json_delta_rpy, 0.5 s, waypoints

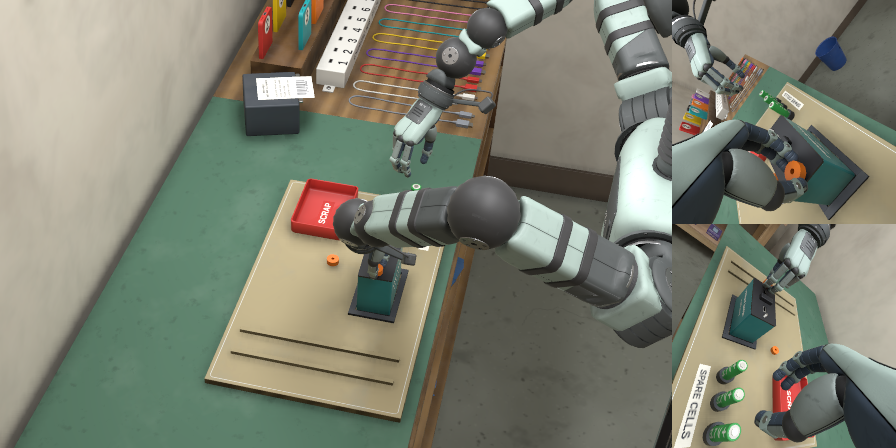R 462 -198 999, 0 0 -100, 58 81 -1, 34, tips 12 16 104, 20 63 105, 5 62 105, -8 34 55. L 480 43 965, 0 0 -100, 6 100 0, 15, tips 12 -25 104, 20 -53 105, 5 -53 106, -9 -36 47. Base. Camera 265 1357 2236, 16 -73 -66, -97 -23 2

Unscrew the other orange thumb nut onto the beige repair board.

{"right": {"position": {"x": -0.2, "y": 0.6, "z": 0.3}, "grip": 0.43, "thumb": {"thumb_x": 0.2, "thumb_y": 0.4, "thumb_z": 0.0}, "index": {"index_x": 0.0, "index_y": -0.5, "index_z": 0.0}, "middle": {"middle_x": 0.0, "middle_y": 0.1, "middle_z": 0.0}, "ring": {"ring_x": 0.0, "ring_y": 0.0, "ring_z": 0.1}}, "left": {"position": {"x": -1.9, "y": 0.8, "z": -0.2}, "rotation": {"roll": 0.0, "pitch": 0.2, "yaw": 61.2}, "grip": 0.00, "thumb": {"thumb_x": 2.6, "thumb_y": -11.5, "thumb_z": -3.1}, "index": {"index_x": -1.0, "index_y": 5.0, "index_z": -1.6}, "middle": {"middle_x": -1.0, "middle_y": 7.6, "middle_z": -3.8}, "ring": {"ring_x": -0.1, "ring_y": -0.1, "ring_z": -0.1}}, "base": {"forward": -0.2, "left": -0.1, "turn_left": 0.0}}
